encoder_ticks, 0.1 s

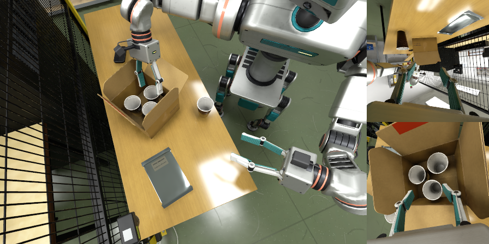R joints -33 95 94 120 -115 108 15, 581 -445 144, 37 16 -92, -18 -95 -24, 88. L joints 93 5 -21 83 -122 105 89, 698 -51 206, -9 -95 -29, 94 -18 30, 76. Torso joints 80. Camera 881 -150 721, -34 -18 -92, -41 91 -3
1676,3125,3119,3410,742,3279,2217,88,3110,2103,1814,2989,659,3241,3058,76,80

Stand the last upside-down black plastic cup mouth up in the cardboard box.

1726,3126,3141,3503,687,3329,2277,88,3111,2102,1813,2990,658,3241,3059,76,80
